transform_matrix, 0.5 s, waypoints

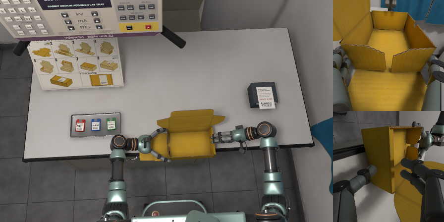R 454 -195 870, -1 82 -57, 0 57 82, 43, tips 0 -30 146, 12 29 147, -12 29 146. L 453 34 838, 1 -96 -28, -100 -1 0, 126, tips 0 78 144, 12 -79 144, -12 -76 146. Base. Camera 128 66 2234, 33 -2 -94, -5 -100 1
right matrix: -1.000 -0.004 -0.009 0.454 -0.010 0.574 0.819 -0.195 0.002 0.819 -0.574 0.870; gripper: 0.043; thumb: 0.000 -0.030 0.146; index: 0.012 0.029 0.147; middle: -0.012 0.029 0.146
left matrix: 0.002 -1.000 0.012 0.453 -0.275 -0.012 -0.961 0.034 0.961 -0.001 -0.275 0.838; gripper: 0.126; thumb: 0.000 0.078 0.144; index: 0.012 -0.079 0.144; middle: -0.012 -0.076 0.146
base: 0.000 0.000 0.000

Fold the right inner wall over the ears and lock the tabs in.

right matrix: -1.000 -0.004 -0.009 0.455 -0.010 0.574 0.819 -0.203 0.002 0.819 -0.574 0.855; thumb: 0.000 -0.031 0.146; index: 0.012 0.030 0.147; middle: -0.012 0.030 0.147
left matrix: 0.002 -1.000 0.012 0.453 -0.275 -0.012 -0.961 0.034 0.961 -0.002 -0.275 0.838; thumb: 0.000 0.076 0.145; index: 0.012 -0.077 0.145; middle: -0.012 -0.074 0.147
